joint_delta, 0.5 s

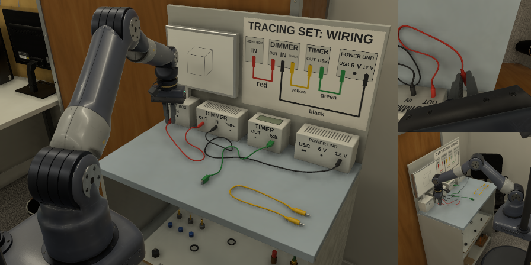R joints -18 57 57 0 67 -5, 618 178 69, 0 -1 -100, -38 92 -1, 11. Torso joints 534. Base. Camera -305 -578 663, 72 50 -48, 55 -83 -3

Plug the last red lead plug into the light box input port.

R479568382499547745489 B500500500
